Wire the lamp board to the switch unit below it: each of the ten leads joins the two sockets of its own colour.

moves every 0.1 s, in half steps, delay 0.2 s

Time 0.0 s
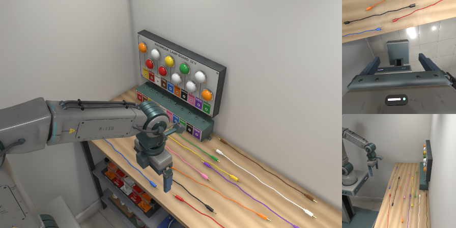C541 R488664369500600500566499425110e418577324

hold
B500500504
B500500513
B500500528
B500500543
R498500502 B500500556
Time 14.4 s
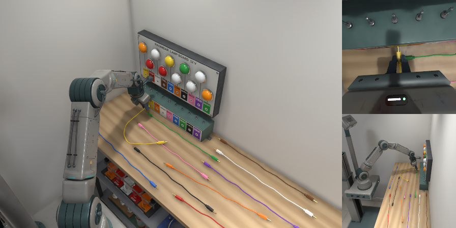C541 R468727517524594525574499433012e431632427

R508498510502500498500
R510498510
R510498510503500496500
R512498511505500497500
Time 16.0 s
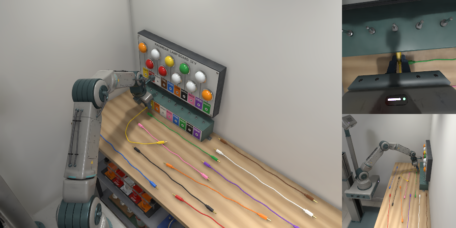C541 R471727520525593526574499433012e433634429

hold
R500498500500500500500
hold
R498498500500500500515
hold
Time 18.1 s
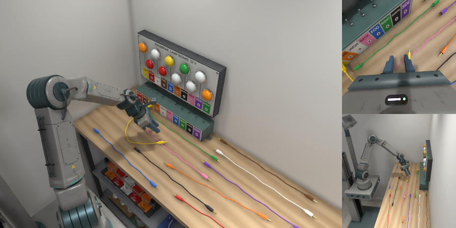C541 R486719469556582510518499402027e410618408

R504514493
hold
hold
R500500502
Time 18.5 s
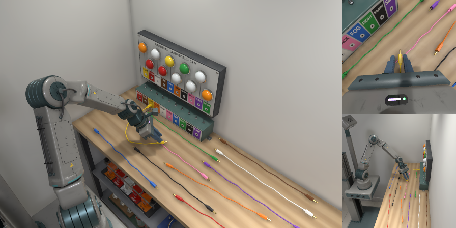C541 R489725464558581506512499401022e408621412

hold
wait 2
R504508499501504486497
R507514497501508474500
R502512498501508478500
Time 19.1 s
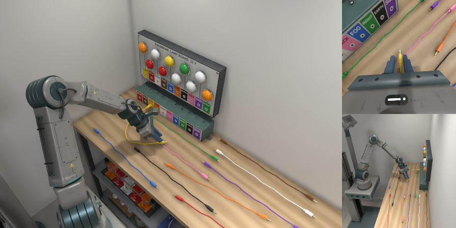C541 R489725464558581506512499401022e408621412

hold
hold
hold
hold
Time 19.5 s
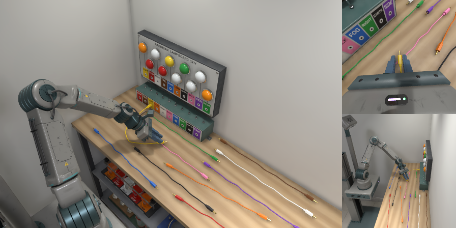C541 R490727464568573504507499400019e397629417

hold
hold
hold
hold
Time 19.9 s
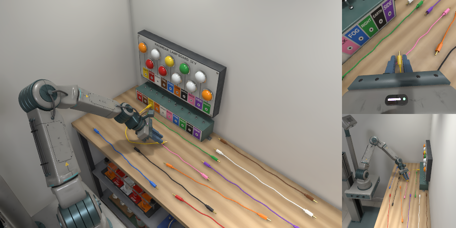C541 R490727464568573504507499400019e397629417

R500504500
R500508500
R500510500
R500510498
R500508498
R500508500
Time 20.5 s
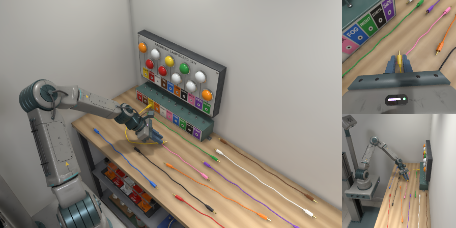C541 R490728464568573504507499400019e397630418

R500508500
R500508500
hold
hold
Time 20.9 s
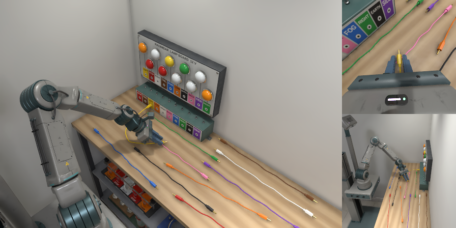C541 R490730463568573504507499400019e396631419

R500500500500500500481
hold
hold
hold
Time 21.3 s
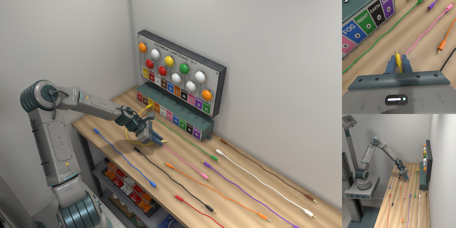C541 R490731463568573504507499400011e396631419

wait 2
R499472504500498500500
R496442511500496500500
R486412530502490500500
R476404548500482502500
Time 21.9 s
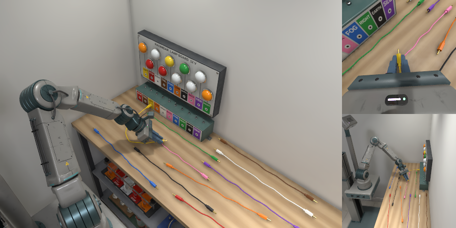C541 R489728464568573505508499400011e396631418

R467406569499476504500
R462414582499472504500
R456426593499468504500
R449436598499466506500
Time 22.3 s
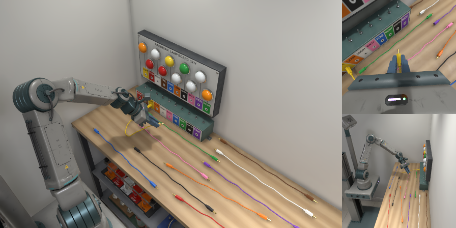C541 R484709474565575513521499402011e400620407

R446446601498464508500
R445452605496464507500
R442460608497464505500
R438468610497464505500
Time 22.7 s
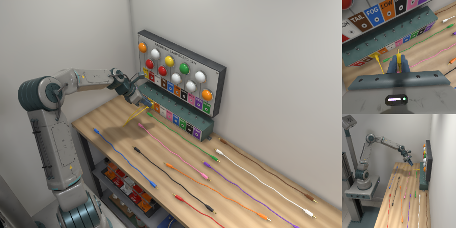C541 R474697494557578526543499410011e407616404

R438480610497466505500
R440488610497468505500
R450502610499472504500
R463512607499478504500
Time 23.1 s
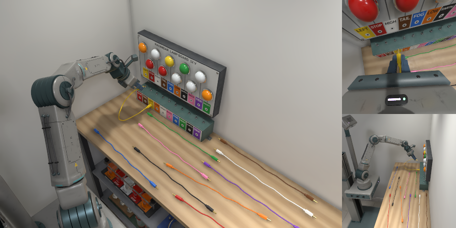C541 R463691516547580536563498423011e412620412

R489520590500486502500
R512522570500490500500
R523516546502496500500
R520506529
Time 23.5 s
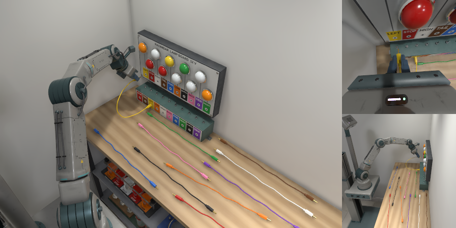C541 R457693536540582541573498432011e416631425

R511502515
hold
hold
hold
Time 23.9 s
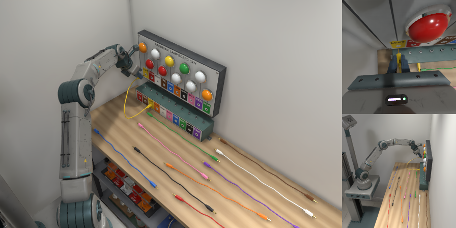C541 R460695542540582542574498433011e420637431

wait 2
R502498500
R505498505
R509500508
R509500508
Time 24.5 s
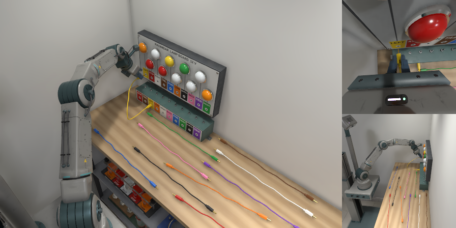C541 R461695542540582542574498433011e420637431

R507500508
R505500505
R507500508
R507498508
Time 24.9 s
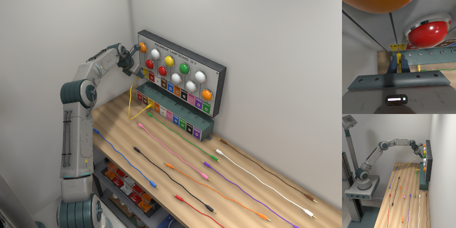C541 R462695543540582542574499433011e421639433

hold
R503498505
hold
hold
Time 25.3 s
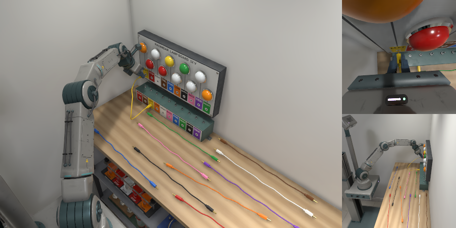C541 R463695544540582541574498433011e422640434

R505498505
R507498508
R510498510
R512498513505498497500
R515498515
R519498516507500495500
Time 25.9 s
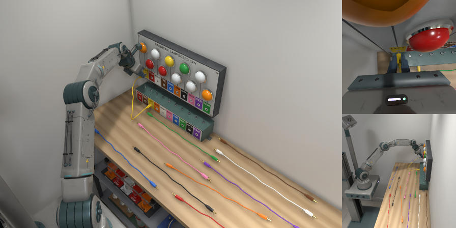C541 R463695544539582541574498433011e423641434

R523498519
R526498522509500494500
R532498523509500494500
R535498526510500492500
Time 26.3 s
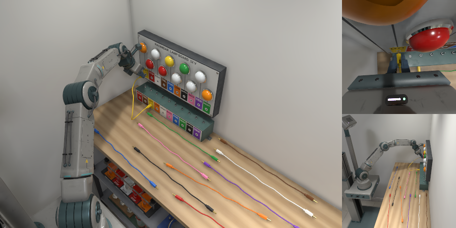C541 R463695544540582541574498433011e423641434

R534498522
R532498521
R520498510505502497500
R508498502500502500500
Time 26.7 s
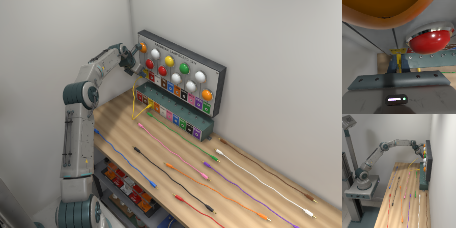C541 R464695546541580543574498433012e423642435

R502498498498502502500
R497498495495500503500
R495498495
hold
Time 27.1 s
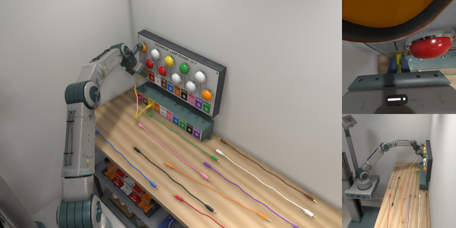C541 R465695547541580543574499433011e424642435

R497498495
R495498495
hold
R500498498500500500500 B500500500
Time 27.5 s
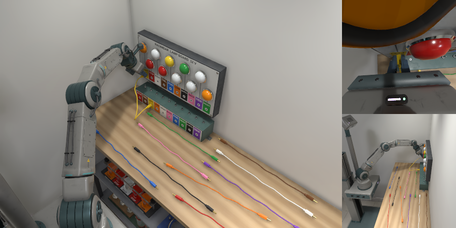C541 R465695547540581543574499433011e424642435

hold
hold
hold
R500498498500500500516
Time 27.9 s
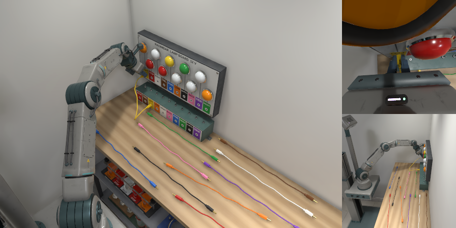C541 R465695547540581543574499433011e424642435

hold
hold
hold
R493494492
R481474472498498502500
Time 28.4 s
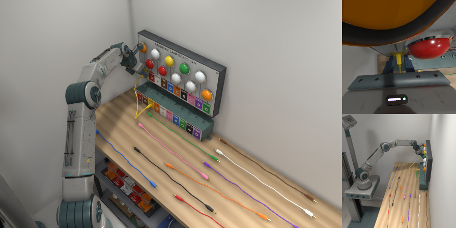C541 R465695546540581543574499433027e424642435

R472452447498490502500
R475434423497476504500
R489432406495462503500
R501438396493450505500
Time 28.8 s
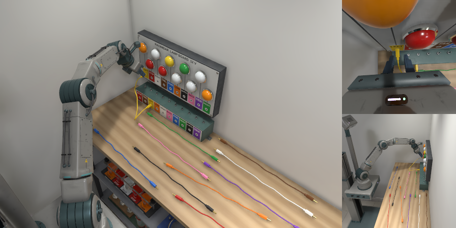C541 R461689540538582544577498436027e422635430

R508454395491444504500
R511470398489442504500
R512488402487440503500
R512512406487440503500
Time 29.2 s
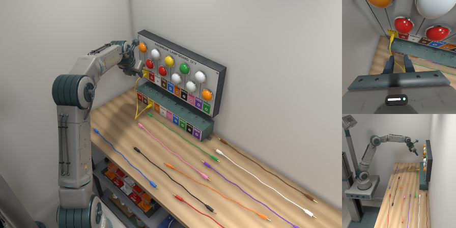C541 R461678522522584549592498462027e429616408

R511538417487442501500
R508562432486442499500
R505580446486440499500
R504594460486440499500
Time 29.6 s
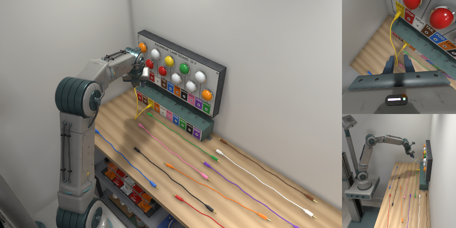C541 R463682501499589546600498507027e438608393

R505602468488442498500
R499612475491442496500
R498616481493444494500
R499612487495452497500e536538551
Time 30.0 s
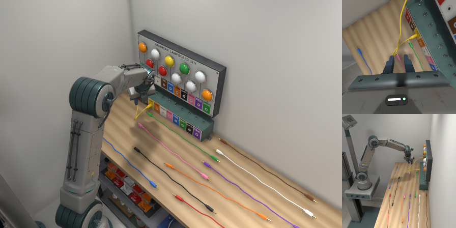C541 R464701493484593533589499546027e446611396

R500598492496464497500
R499578494498480498500
R501554496500492500495
R500526500
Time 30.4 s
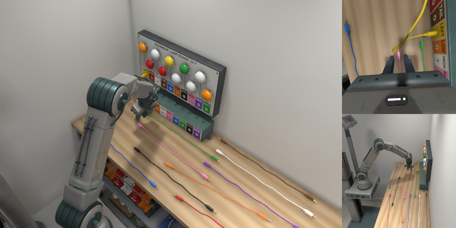C541 R463722491477594524571500571027e453618406

hold
hold
hold
hold
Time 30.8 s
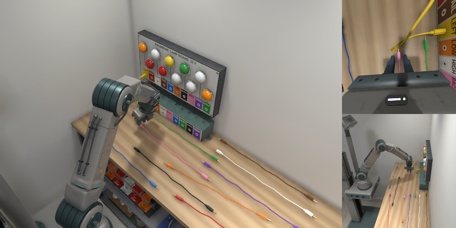C541 R463727491476594523569500572022e456621409

R500508500
R498518500
R498528500500502500500
R500528500
R500522498
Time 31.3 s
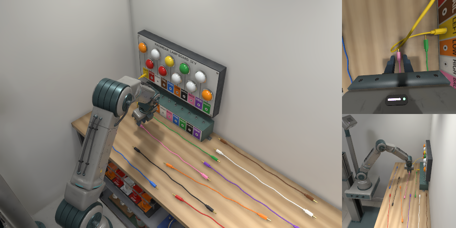C541 R463728491476594524570500572022e456621409

R500514498
hold
hold
R500500500500500500478
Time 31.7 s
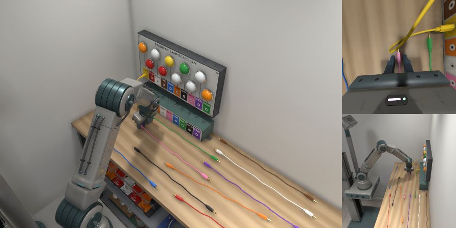C541 R463734491476594524570500571022e457623411

hold
hold
hold
hold
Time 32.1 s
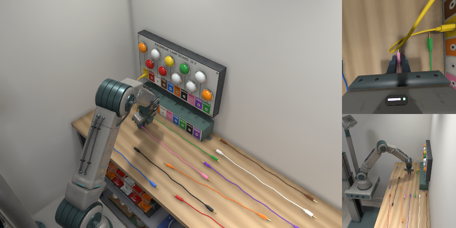C541 R463734491476594524570500571013e457623411

hold
R494470501500504500500
R485440501500510500500
R467412501500526498500
R451406502500542500500
R440408502500554500500
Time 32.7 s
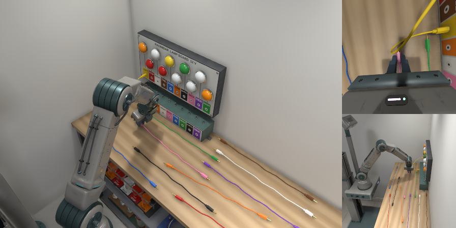C541 R463730491477594524571500570012e455620408

R443420498500556500500
R453436498500552500500
R468450497500544500500
R493470494500536500500
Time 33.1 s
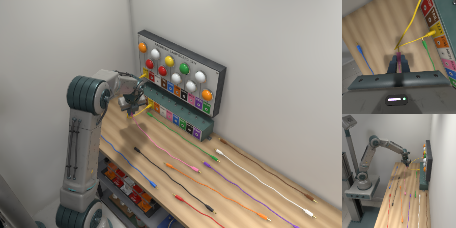C541 R453712491486594530589499546011e441611399

R518488494500532500500
R548508494500538500500
R569524494500548500500
R579536492500556500500
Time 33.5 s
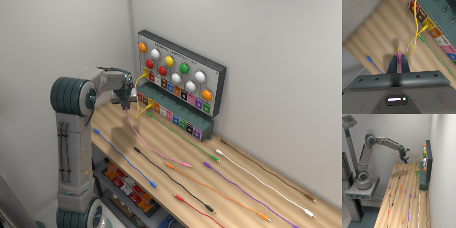C541 R448703490495594534598498518011e435608393

R579540492500560500500
R581544495500560500500
R585548495500560500500e490524549
R590556501500558500500
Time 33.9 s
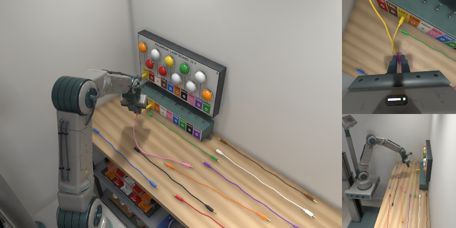C541 R463709489508594533598499479011e435610397

R589560506500554500500
R578558516500540498500
R561546523500524498500
R542528525500510500500
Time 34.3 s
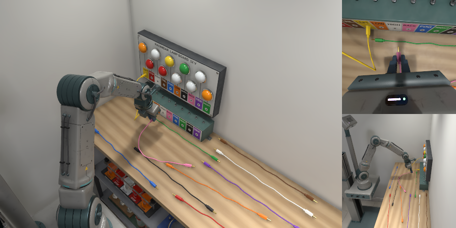C541 R481720488520594527582499442011e434616408

R528514522500504500500
R514504513
hold
hold
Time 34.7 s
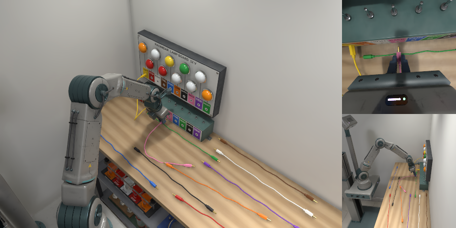C541 R491727493524594525574499433011e437622417

R500500500
hold
R502500502
R503498505498500502500
R507498508
R507498508
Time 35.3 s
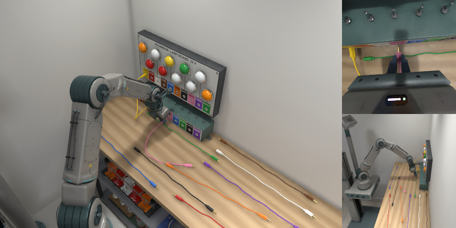C541 R491727494524594525574499433011e437623417

R507500506
R507498508
R509500508
R512500513
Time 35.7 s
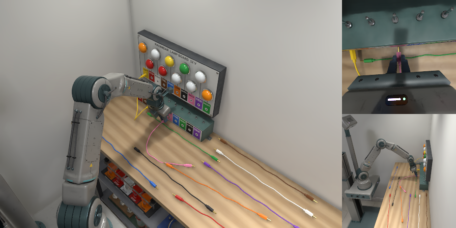C541 R492727495523594524574498433011e438624419

R502502500500500500500
R502500500502500498500
hold
hold
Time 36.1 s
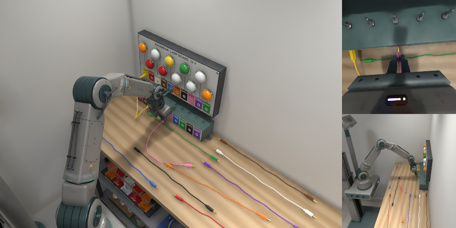C541 R492727495522595522574498433011e439625419

hold
hold
R500498498502500498500
R497498495
R497496495500500502500
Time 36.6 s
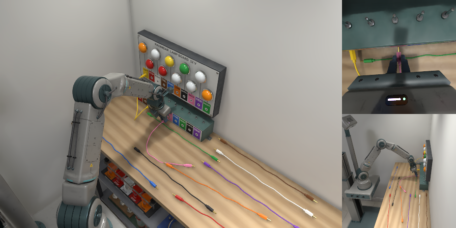C541 R493727495523595523574498433011e439624419

R498496498497500504500
hold
R500500500
hold
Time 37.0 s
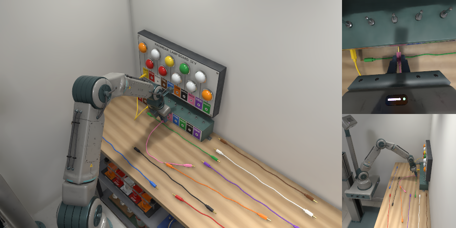C541 R492726495522595523574499433011e439624418

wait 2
R502500500498500500500
R504500503
R505500505
R507498506
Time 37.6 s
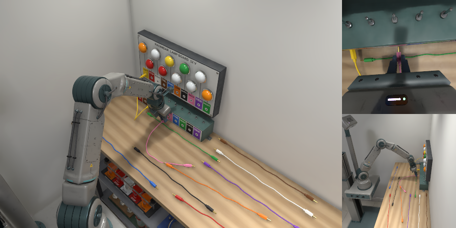C541 R492726495522595522574498433011e439624418

R507498506
R509500508
R509502508
hold
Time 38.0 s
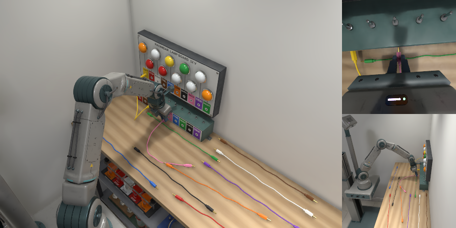C541 R493726496522595522575498433011e439625419

hold
R505502505
R507502506
R509502508
R510500510502500498500
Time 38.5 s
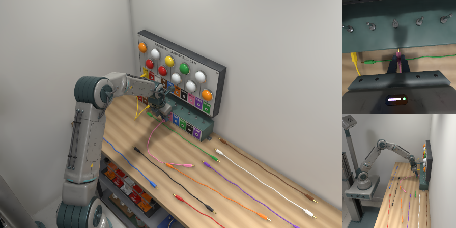C541 R494726496522595522575498433011e440625420

R512500511
R516500513505500495500
R517498516508500493500
R519498516
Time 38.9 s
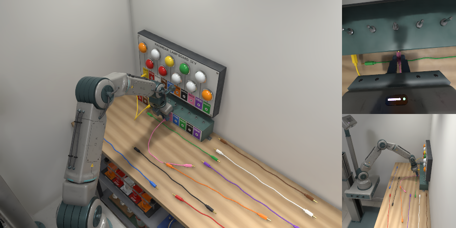C541 R494726497522595522574498433011e441626420

R521496517508502493500
R521496517508502493500
hold
R521498517508500493500
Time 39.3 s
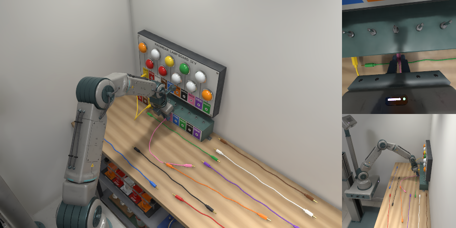C541 R495726498523595523574498433011e441626421

hold
R521496517
hold
R521494517
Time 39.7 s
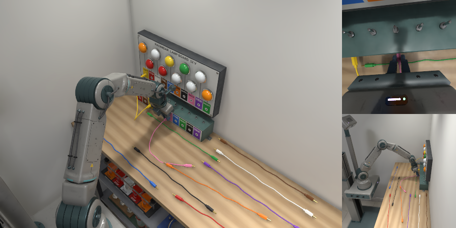C541 R495726498524594524575498433011e441626421

R519496518
R517496518
R514496513505500497500
R509498506502500498500
R504498503500500502500
R500498498498500502500
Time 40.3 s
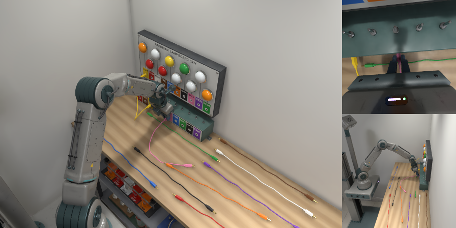C541 R495726498523594523574498433011e441626421

R500500498498500502500
R498500498
hold
hold
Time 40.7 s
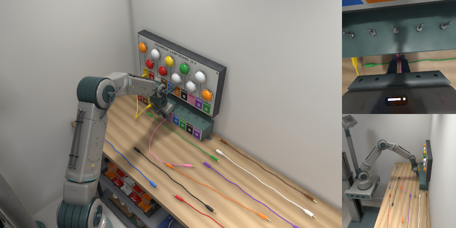C541 R495726498522595523575498433011e441626421

R498500498500500502516
hold
hold
hold
R498500498498500500500
